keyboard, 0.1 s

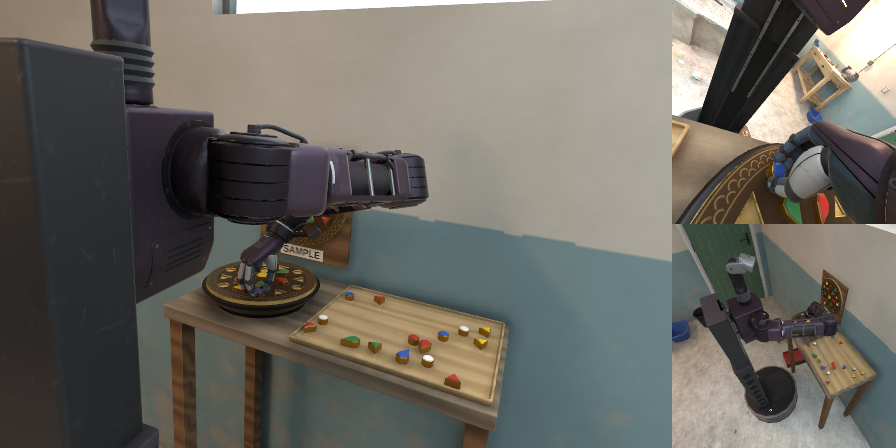R -138 361 804, 0 100 0, -80 0 -59, 16, tips 13 25 104, 20 54 105, 5 53 105, -9 36 47, -18 36 43. Base. Camera 422, 2 25 97, 100 -7 0

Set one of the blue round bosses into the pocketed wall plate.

> d1 r5 z9 thumb 0 -3 0 index 0 3 0 middle 0 3 0
